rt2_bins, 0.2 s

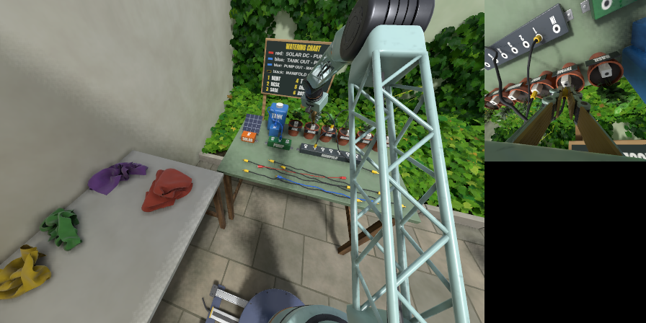R 1126 70 181, 47 -27 -84, 50 87 0, 14. Base. Camera 56 235 782, 65 22 -73, 31 -95 0

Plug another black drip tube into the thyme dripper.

0 128 128 126 128 128 128 254 128 128 128
